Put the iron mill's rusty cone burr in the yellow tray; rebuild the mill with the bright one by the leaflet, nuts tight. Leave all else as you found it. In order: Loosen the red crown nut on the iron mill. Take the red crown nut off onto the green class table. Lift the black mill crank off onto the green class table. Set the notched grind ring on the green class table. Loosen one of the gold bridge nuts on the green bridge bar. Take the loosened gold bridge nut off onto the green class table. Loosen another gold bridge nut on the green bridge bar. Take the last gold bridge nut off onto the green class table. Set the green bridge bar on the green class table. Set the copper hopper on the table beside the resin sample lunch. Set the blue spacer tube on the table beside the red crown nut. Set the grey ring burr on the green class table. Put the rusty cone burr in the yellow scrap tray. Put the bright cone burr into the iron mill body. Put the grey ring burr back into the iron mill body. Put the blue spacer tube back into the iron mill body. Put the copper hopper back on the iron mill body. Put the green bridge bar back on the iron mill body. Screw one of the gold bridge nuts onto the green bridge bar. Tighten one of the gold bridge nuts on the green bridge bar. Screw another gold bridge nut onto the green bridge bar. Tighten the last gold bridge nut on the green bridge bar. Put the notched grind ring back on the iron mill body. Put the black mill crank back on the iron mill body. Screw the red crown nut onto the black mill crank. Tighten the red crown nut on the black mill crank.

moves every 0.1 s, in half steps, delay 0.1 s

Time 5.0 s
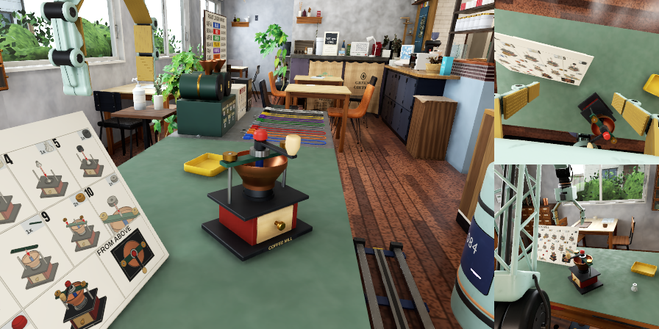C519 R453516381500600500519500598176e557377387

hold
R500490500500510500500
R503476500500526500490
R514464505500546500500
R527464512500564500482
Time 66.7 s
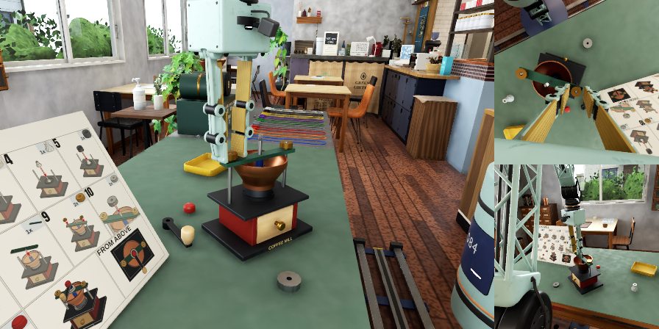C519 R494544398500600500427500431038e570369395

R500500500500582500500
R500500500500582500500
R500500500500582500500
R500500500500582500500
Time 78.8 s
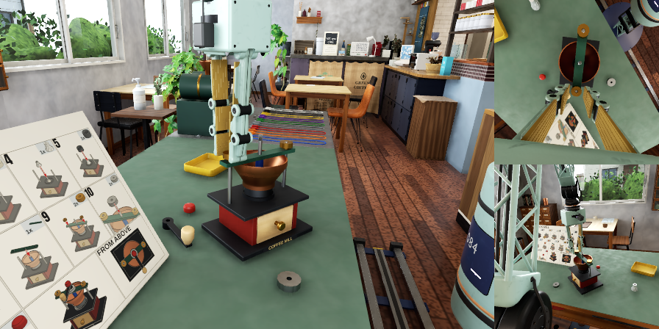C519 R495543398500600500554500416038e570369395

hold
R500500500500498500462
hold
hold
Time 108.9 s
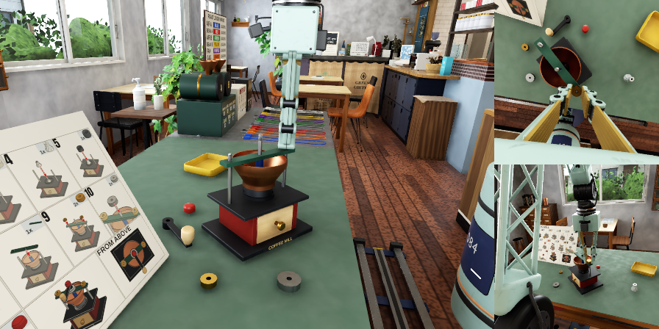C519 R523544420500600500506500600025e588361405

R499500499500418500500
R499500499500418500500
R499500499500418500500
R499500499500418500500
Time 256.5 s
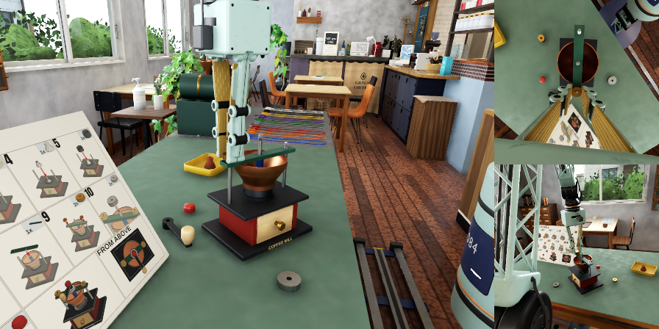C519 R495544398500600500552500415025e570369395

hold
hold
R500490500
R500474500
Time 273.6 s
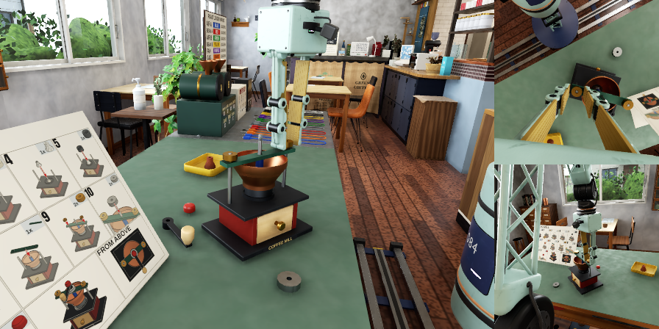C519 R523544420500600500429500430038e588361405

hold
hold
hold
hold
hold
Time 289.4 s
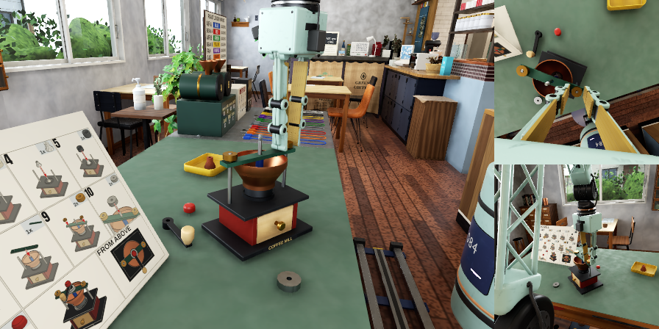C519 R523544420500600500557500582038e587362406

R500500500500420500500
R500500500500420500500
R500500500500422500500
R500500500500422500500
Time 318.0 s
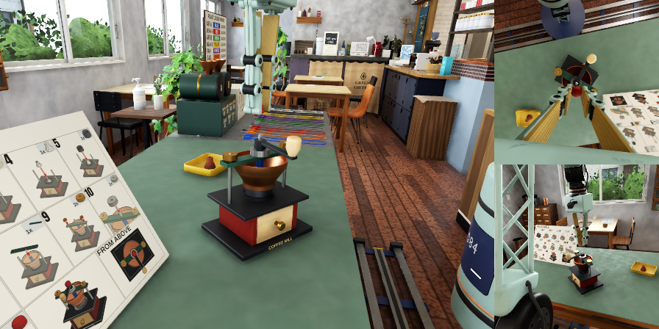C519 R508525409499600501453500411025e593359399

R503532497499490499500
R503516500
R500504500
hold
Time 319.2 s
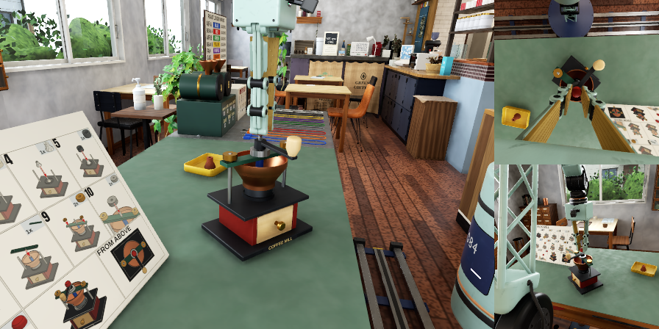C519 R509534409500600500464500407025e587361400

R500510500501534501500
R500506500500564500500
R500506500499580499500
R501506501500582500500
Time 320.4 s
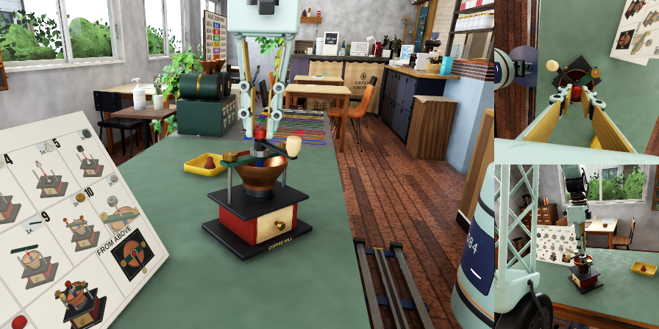C519 R509536409500600500404500527025e586362399

R506504503500582500500
R506504503500582500500
R506504503499582499500
R507504501499582499500
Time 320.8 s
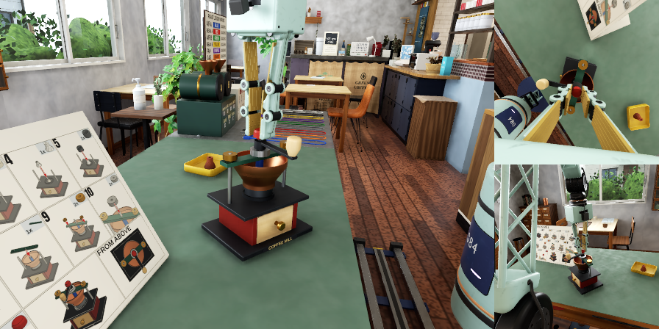C519 R509536409499600500436500577025e586362400

R507504501501582499500
R507504501500582497500
R506504500499582499500
R506504500499582499500
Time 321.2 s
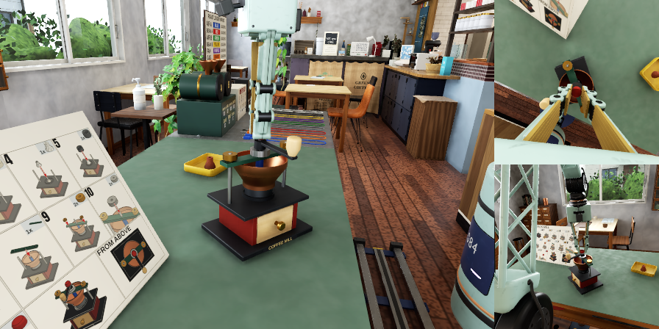C519 R509536409499600500493500600025e586362400

R506504500499582499500
R507504498499582499500
R507504498499582499500
R507504498499582499500
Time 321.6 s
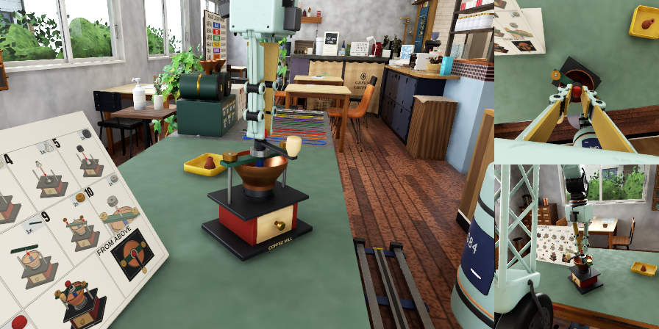C519 R509536409499600501551500586025e586362399

R506504497499582499500
R506504497499582499500
R506504497497582500500
R506504497499580499500
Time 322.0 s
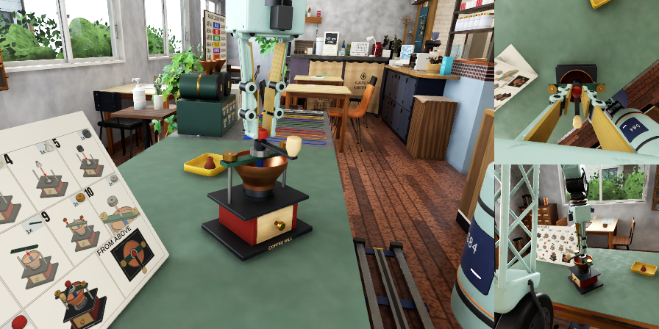C519 R509536409500600501592500540025e585362399

R506502497497582500500
R504502496497582500500
R503502497497582500500
R503502497500582500500
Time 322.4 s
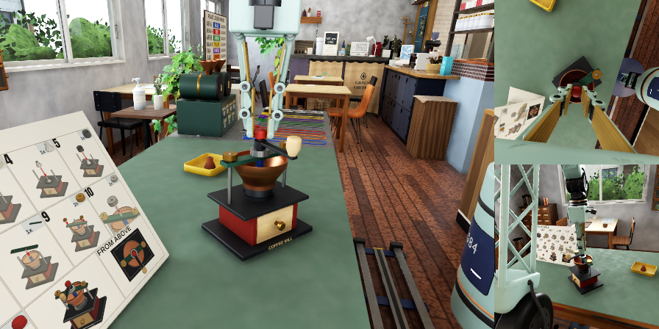C519 R509536409500600500598500481025e585362400

R503502497500582500500
R503502497497582500500
R503502497499582501500
R501502499500582500500
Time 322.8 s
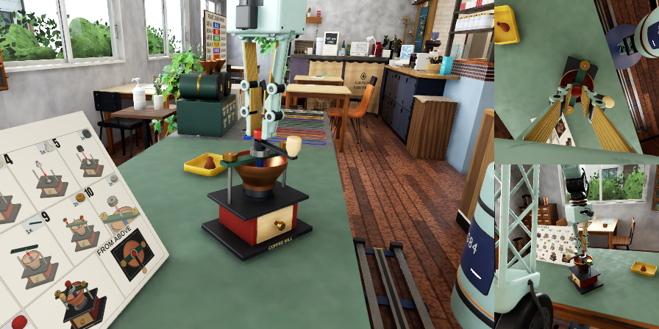C519 R509536409500600500569500428025e586362400

R500502497499582499500
R501502499500576500500
R501502499500548500500
hold
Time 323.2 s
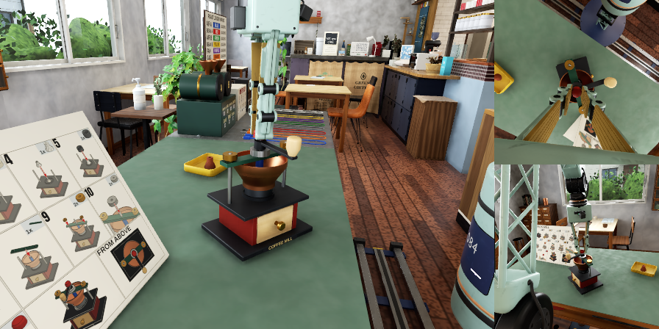C519 R509536409500600501516501401025e586362399

hold
hold
R500502500499500499513
hold
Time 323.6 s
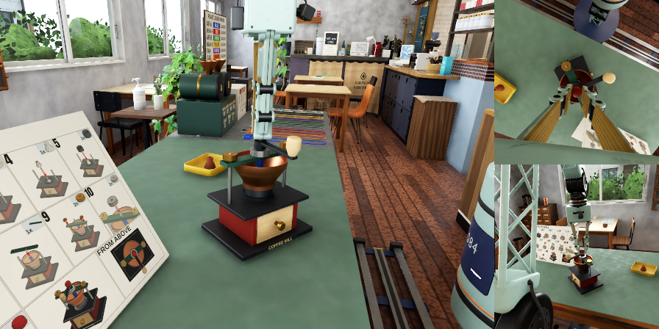C519 R509536409500600500509500400025e586362399

hold
hold
R500500500500482500500
R500500500500448500500
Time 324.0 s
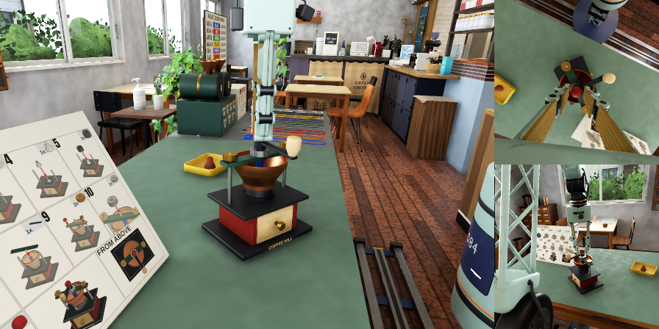C519 R509536409500600500509500400039e585362400

R500500500500424500500
R500500500500418500500
R500500500500418500500
R500500500499418501500
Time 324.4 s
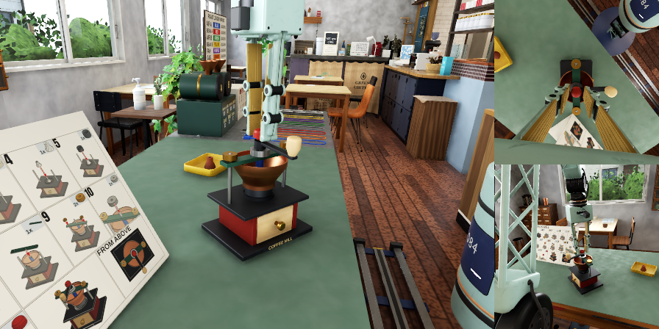C519 R509536409500600500555500416038e585362400

R500500500499418501500
R500500500500418500500
R500500500500418500500
R500500500500418500500
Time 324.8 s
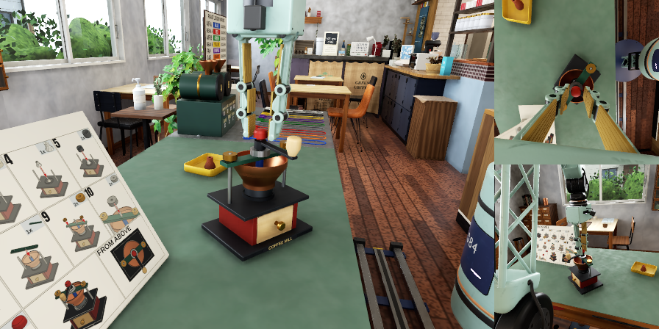C519 R509536409500600500593500464038e585362400

R500500500500418500500
R500500500500418500500
R500500500500418500500
R500500500500418500500
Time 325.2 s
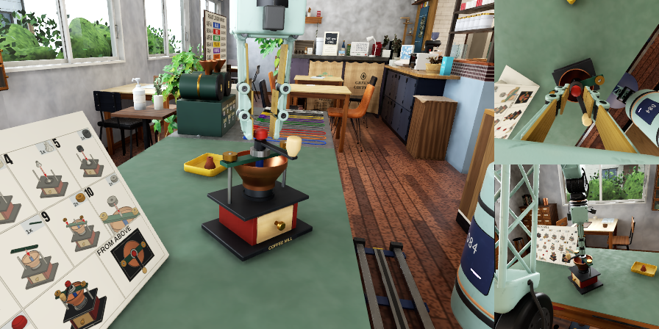C519 R509536409500600500597500526038e585362400

R500500500500418500500
R500500500500418500500
R500500500500420500500
R500500500500420500500
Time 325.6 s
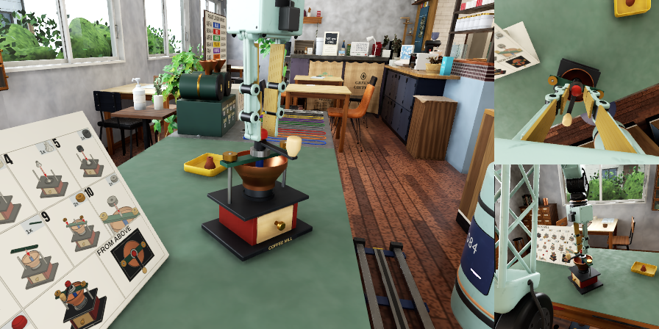C519 R509536409500600500563500578038e585362400

R500500500501418501500
R500500500501418501500
R500500500500418500500
R500500500500418500500
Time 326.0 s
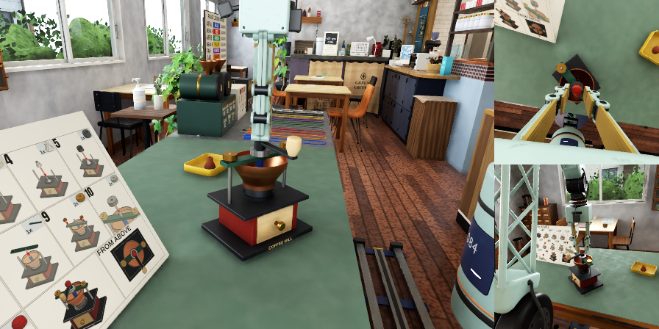C519 R509536409500600500506500600038e586362400

R500500500500418500500
R500500500500418500500
R500500500500418500500
R500500500500420500500
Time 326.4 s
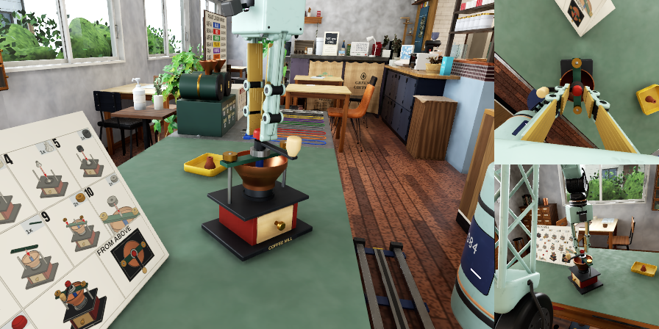C519 R509536409500600500446500584039e585362400

R500500500500420500500
R500500500500418500500
R500500500500418500500
R500500500501418501500
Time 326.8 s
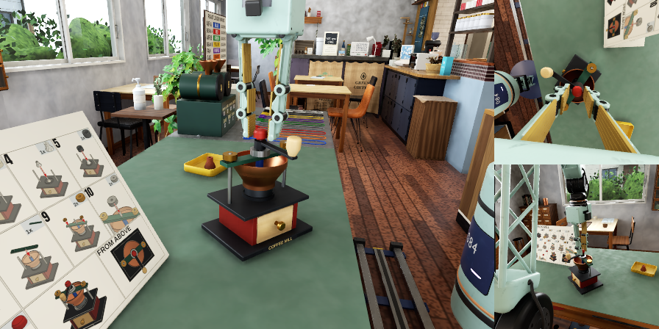C519 R509536409500600500407500537039e585362400

R500502500500418500500
R501500499500418500500
R499500501500418500500
R500500500500418500500
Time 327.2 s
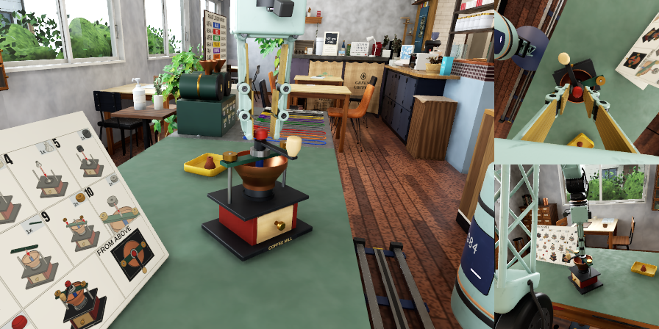C519 R509537409500600500403500476039e585362400

R500500500500420500500
R500500500500432500500
R500498500500462500500
hold
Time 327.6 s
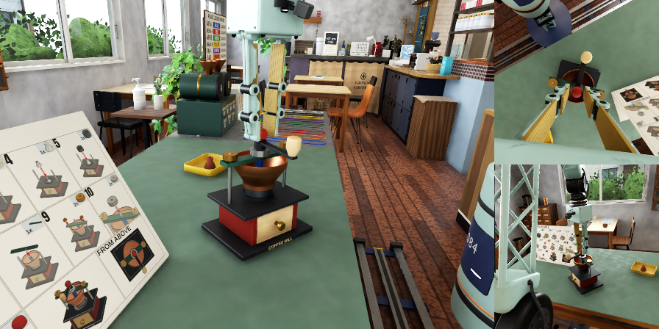C519 R509536409500600500433500426038e585362400

R500500500
R500502500500502500461
hold
hold
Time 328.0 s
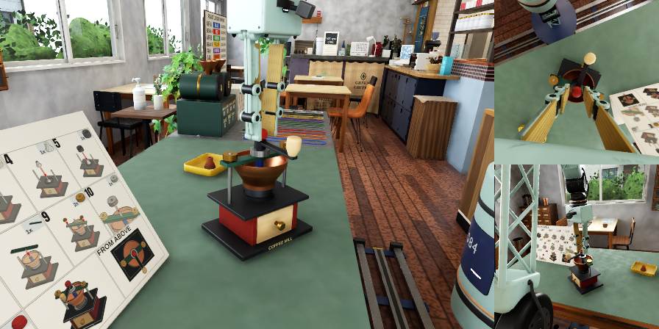C519 R509536409500600500436500423037e585362400

hold
hold
hold
R501498501500512500500
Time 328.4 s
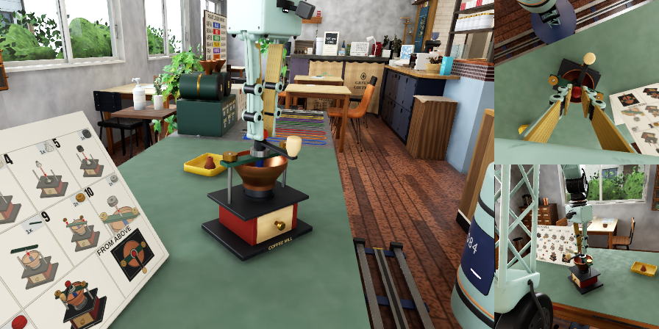C519 R509537409500600500436500423025e585362400

R501498501500544500500
R501498501500572500500
R501498501500584500500
R501498501500584500500
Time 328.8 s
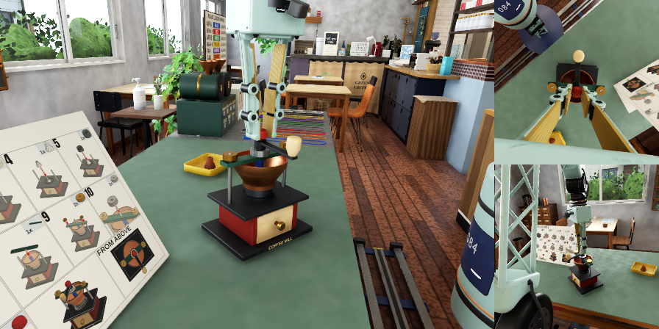C519 R509537409500600500412500452025e585362400

R503498503500582500500
R503498503500582500500
R503498503500584500500
R503498503501584499500
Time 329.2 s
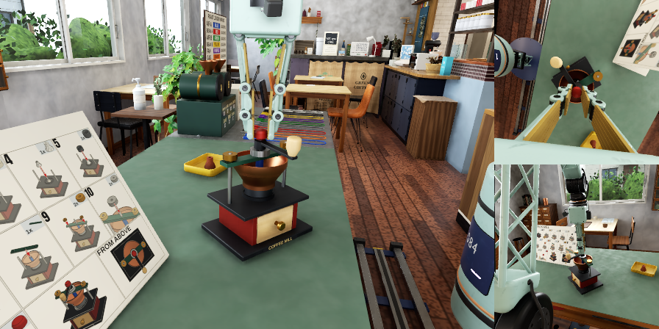C519 R509537409500600500401500512025e585362400

R504498501501584499500
R506498503500584500500
R506498503500584500500
R506498503501584499500
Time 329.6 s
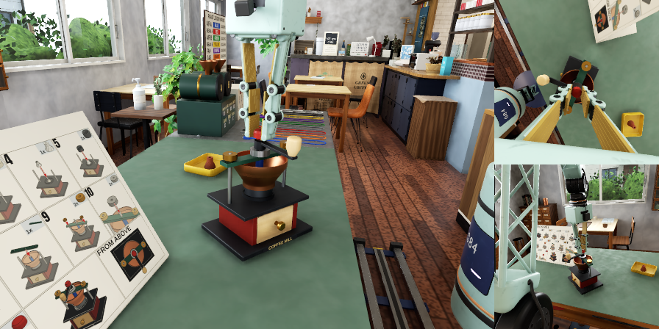C519 R509537409499600500427500568025e585362400

R506498503501582499500
R507498501499582499500
R507498501500584497500
R507498501500584497500
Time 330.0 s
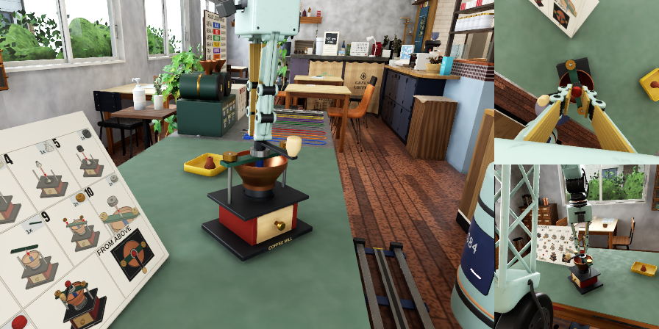C519 R509537409499600500480500598025e585362400

R507498501499584499500
R507498498499584499500
R507498498500584497500
R507498498499582499500
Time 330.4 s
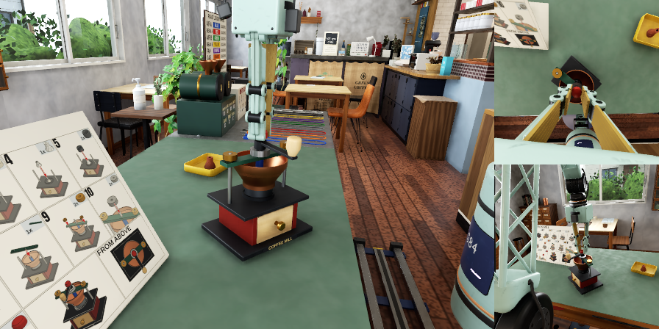C519 R509537409499600501542500591025e585362400

R507498498499582499500
R507498498499584499500
R506498497499584499500
R506498497499584499500
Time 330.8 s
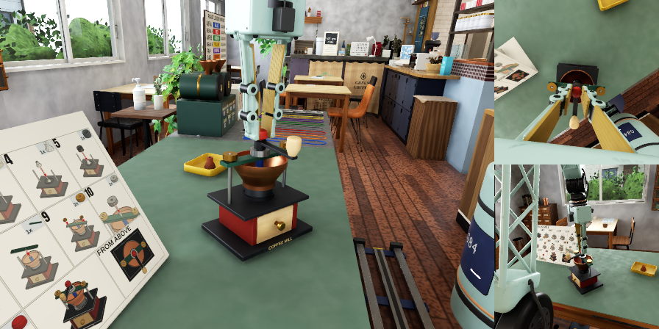C519 R509537409499600501587500549025e585362400

R506498497497584500500
R506498497497582500500
R504498496499582499500
R504498496500584500500
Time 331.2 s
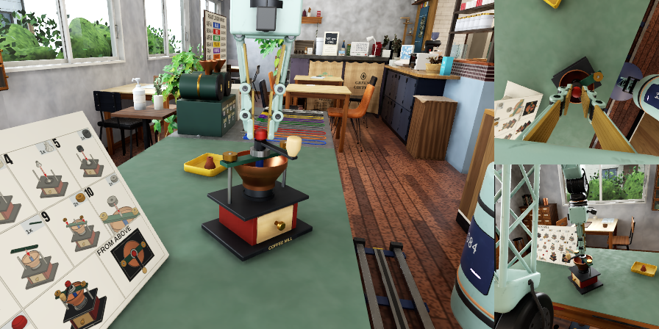C519 R509537410500600500599500490025e585362400

R503498497499584501500
R503498497500584500500
R501498496499584499500
R501498496499582501500
